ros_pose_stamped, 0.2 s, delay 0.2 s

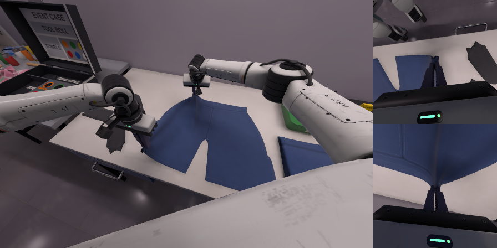R 716 -232 887, 44 -16 -88, 34 94 0, 5. L 419 74 917, 0 0 -100, 52 85 0, 7. Base. Head -15 52. Camera 143 -20 1360, 59 -16 -79, -26 -97 0
right_pose: {position: {x: 0.7158, y: -0.2321, z: 0.8866}, orientation: {x: 0.167, y: 0.956, z: -0.044, w: 0.239}}
right_gripper: {position: 0.0051}
left_pose: {position: {x: 0.4193, y: 0.0745, z: 0.9169}, orientation: {x: -0.271, y: -0.963, z: -0.001, w: 0.001}}
left_gripper: {position: 0.0068}
base: {forward: 0.0000, left: 0.0000, turn_left: 0.000}
head: {pan: -0.263, tilt: 0.907}

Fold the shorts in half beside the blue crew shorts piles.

right_pose: {position: {x: 0.7092, y: -0.2438, z: 0.9053}, orientation: {x: 0.181, y: 0.955, z: -0.047, w: 0.231}}
right_gripper: {position: 0.0066}
left_pose: {position: {x: 0.4075, y: 0.0517, z: 0.9496}, orientation: {x: -0.271, y: -0.963, z: -0.001, w: 0.002}}
left_gripper: {position: 0.0040}
base: {forward: -0.0002, left: 0.0000, turn_left: 0.000}
